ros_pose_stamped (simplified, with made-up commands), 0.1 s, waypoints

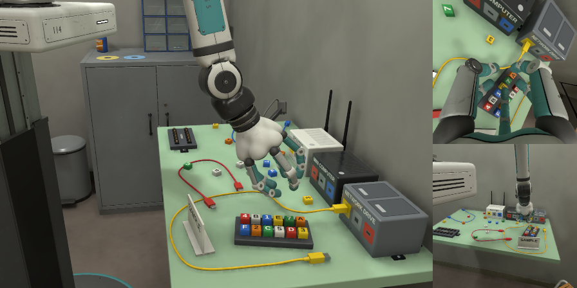R 640 -35 96, 53 14 -84, 7 -99 -12, 45, tips 0 -30 147, 29 -9 146, 18 24 146, -18 25 147, -29 -10 147. Base. Camera 658 -753 472, -20 90 -39, 97 23 1
pose: {position: {x: 0.6403, y: -0.0353, z: 0.0962}, orientation: {x: -0.959, y: -0.015, z: -0.276, w: 0.069}}
gripper: {position: 0.0448}
thumb: {thumb_x: 0.0000, thumb_y: -0.0302, thumb_z: 0.1468}
index: {index_x: 0.0289, index_y: -0.0093, index_z: 0.1464}
middle: {middle_x: 0.0177, middle_y: 0.0244, middle_z: 0.1464}
ring: {ring_x: -0.0182, ring_y: 0.0249, ring_z: 0.1465}
little: {little_x: -0.0289, little_y: -0.0098, little_z: 0.1466}
base: {forward: 0.0000, left: 0.0000, turn_left: 0.000}

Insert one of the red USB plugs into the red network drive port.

pose: {position: {x: 0.5400, y: -0.0187, z: 0.0895}, orientation: {x: -0.987, y: -0.021, z: -0.156, w: 0.034}}
gripper: {position: 0.0447}
thumb: {thumb_x: 0.0000, thumb_y: -0.0309, thumb_z: 0.1463}
index: {index_x: 0.0286, index_y: -0.0088, index_z: 0.1470}
middle: {middle_x: 0.0176, middle_y: 0.0243, middle_z: 0.1464}
ring: {ring_x: -0.0185, ring_y: 0.0252, ring_z: 0.1465}
little: {little_x: -0.0295, little_y: -0.0096, little_z: 0.1466}
base: {forward: -0.0004, left: -0.0002, turn_left: 0.000}
